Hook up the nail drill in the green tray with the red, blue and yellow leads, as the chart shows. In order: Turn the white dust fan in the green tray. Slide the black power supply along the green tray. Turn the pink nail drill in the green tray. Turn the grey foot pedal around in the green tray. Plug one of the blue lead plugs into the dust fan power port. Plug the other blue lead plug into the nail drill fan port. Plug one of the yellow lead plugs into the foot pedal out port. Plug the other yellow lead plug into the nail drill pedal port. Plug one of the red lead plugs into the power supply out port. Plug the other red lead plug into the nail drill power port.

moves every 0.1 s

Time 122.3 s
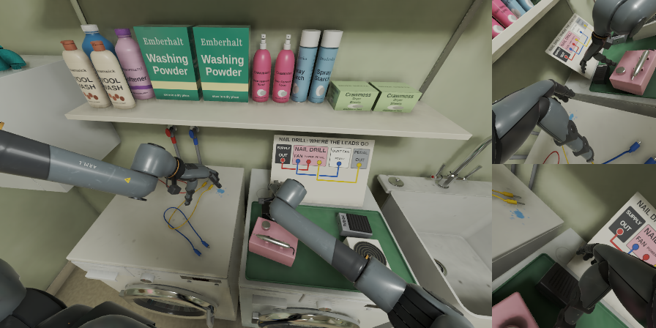C542 R529655365500600501492499600096t517468612i531622614m506623615r480622611e581606265 L464622352500600500428500431096t517513622i529394623m506393625r482393621e400517285

R499478492499473501500t501491493
R500481492500472500500t500500501
R500485491500471500500t499503503
R500489489499471500500t499502502
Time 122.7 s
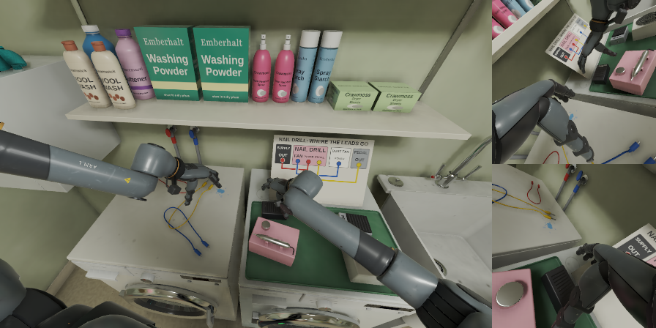C542 R529648362500600501452499588096t517473616i531622614m506623615r480622611e590600266 L464622352500600500428500431096t517513622i529394623m506393625r482393621e399517285

R499491487499471500500t499499499
R499493486500472501500
R499493485500472501500
R500493485499471500500
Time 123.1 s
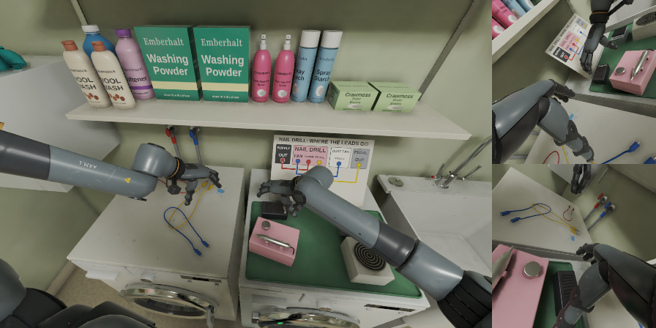C542 R528645356500600501420499560096t517471614i531622614m506623615r480622611e597593267 L464622352500600500428500431096t517513622i529394623m506393625r482393621e400517285

R499493486499471500500
R499494486500472500500
R499495485500472500500
R499496485499471500500
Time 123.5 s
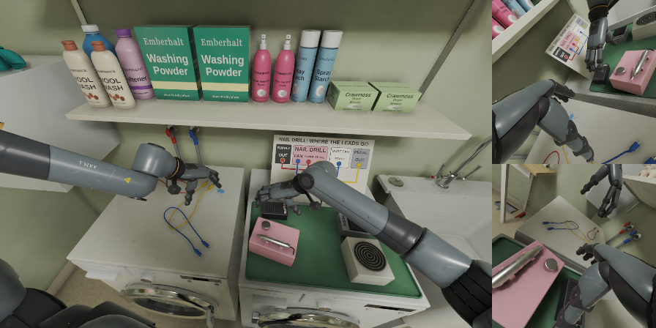C542 R528643349500600501403500523096t517471614i531622614m506623615r480622611e598588270 L464622352500600500428500431096t517513622i529394623m506393625r482393621e400517285

R499497485499471500500
R499498486499471500500
R499499486499472500500
R498499486499472500500
